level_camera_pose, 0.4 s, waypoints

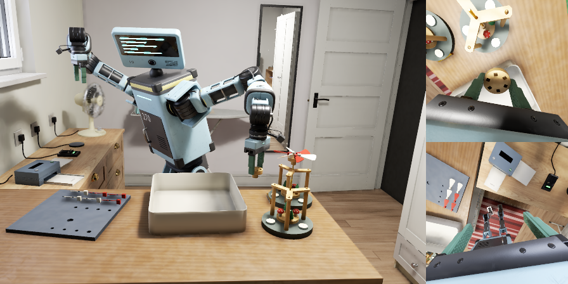R -641 176 1706, 0 100 0, -58 0 82, 110. L 175 437 1222, -1 100 0, -60 0 -80, 52. Base. Camera 666, 1 27 96, 100 -3 0
R340544676500600500442500582110 L544609555499600500440500420052 B500500500

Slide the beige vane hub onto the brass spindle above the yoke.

L566606557501600500442500419042
